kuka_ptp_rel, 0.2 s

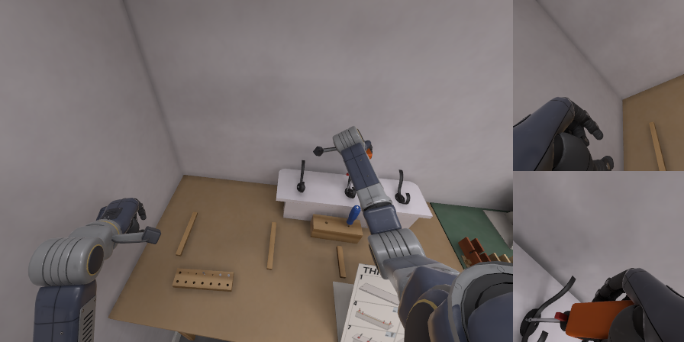R joints 36 49 -35 59 -13 -72 16, 605 -498 1153, -18 -45 -87, 88 -47 6, 34, tips -2 20 122, 21 66 124, 5 71 124, -13 62 120, -27 67 109. L joints 68 15 -69 128 8 -80 10, 457 215 1216, 26 0 -96, -96 -1 -26, 13, tips 15 -27 124, 15 -67 126, 6 -43 74, -10 -41 66, -22 -39 60. Torso joints 845. Base. Camera 107 -12 1708, 69 -14 -71, -20 -98 0

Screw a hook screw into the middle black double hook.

R: PTP_REL {A1 0.06, A2 -0.17, A3 -0.02, A4 0.23, A5 -0.07, A6 -0.06, A7 0.01}
R: GRIP(18.8)
L: PTP_REL {A1 0.05, A2 -0.02, A3 0.01, A4 0.08, A5 0.03, A6 -0.05, A7 -0.04}
